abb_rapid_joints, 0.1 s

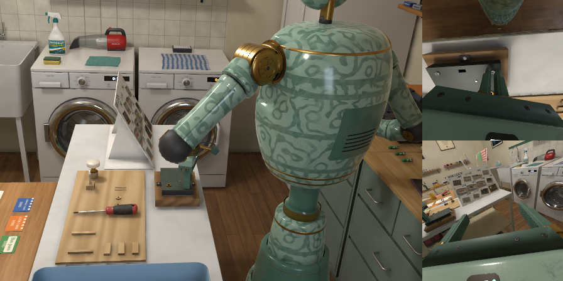R joints -35 22 8 116 -78 37 -103, 332 -236 196, 80 58 -14, 58 -81 -1, 110. L joints -1 53 -35 119 68 -98 -59, 260 298 70, 0 1 -100, -72 69 0, 8. Torso joints 487. Base. Camera -981 1098 910, 74 -53 -41, -56 -83 6
T_ROB_R: MoveAbsJ [-34.5,22.0,7.5,116.5,-77.9,37.0,-103.0], vmax, fine, tool0;
T_ROB_R: g_MoveTo 110.0;
T_ROB_L: MoveAbsJ [-1.3,52.5,-35.2,118.9,67.9,-98.2,-59.4], vmax, fine, tool0;
T_ROB_L: g_MoveTo 7.9;
Set_torso [486.5];
Set_base [0.0,0.0,0.0];

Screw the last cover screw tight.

T_ROB_R: MoveAbsJ [-34.6,22.0,7.6,116.5,-77.8,37.0,-103.0], vmax, fine, tool0;
T_ROB_L: MoveAbsJ [2.1,55.0,-40.0,118.9,68.5,-95.7,-85.3], vmax, fine, tool0;
T_ROB_L: g_MoveTo 0.0;
Set_base [-0.1,0.0,0.0];
